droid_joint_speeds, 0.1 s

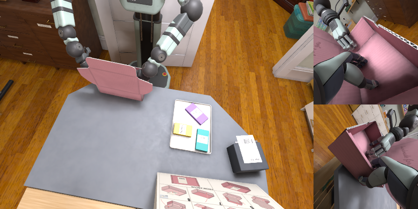R joints 117 16 20 83 -13 -26 -88, 576 -105 33, 20 -2 -98, 11 99 0, 19, tips 13 29 103, 18 60 105, 3 61 105, -10 61 102. L joints 105 16 42 72 8 -35 -91, 568 45 14, 0 -1 -100, -14 99 -1, 60, tips 12 -3 104, 18 -76 105, 4 -75 105, -11 -76 102. Torso joints 742. Base. Camera 1041 231 765, -47 -4 -88, -17 98 5

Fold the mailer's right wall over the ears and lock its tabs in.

[0.00, 0.00, 0.00, 0.00, 0.00, 0.00, 0.00, 0.97, 0.000, 0.011, -0.010, 0.000, 0.000, 0.000, 0.000, -0.014, -0.002, 0.000, 0.000, 0.000, 0.00, 0.00, 0.00, 0.00, 0.00, 0.00, 0.00, 0.26, 0.000, 0.000, 0.000, 0.000, 0.000, 0.000, 0.000, 0.000, 0.000, 0.000, 0.000, 0.000, 0.000, 0.000, 0.000, 0.00]
